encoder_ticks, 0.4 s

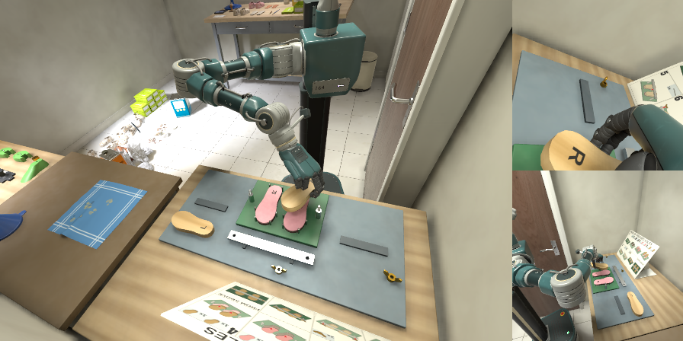R joints 107 60 -110 117 79 -43 24, 519 -119 116, 5 4 -100, 78 63 6, 42, tips 15 16 124, 23 73 125, 7 73 126, -10 42 56, -22 42 51. Torso joints 605. Base. Camera 976 -195 647, -71 -10 -70, -2 99 -12
3261,2731,799,3384,2946,1554,2326,42,15,16,124,23,73,125,7,73,126,-10,42,56,-22,42,51,605,0,0,2048

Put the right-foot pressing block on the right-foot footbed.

3200,2854,861,3271,3349,1479,1646,27,16,38,120,22,62,123,6,62,123,-11,42,56,-21,42,51,605,0,0,2048
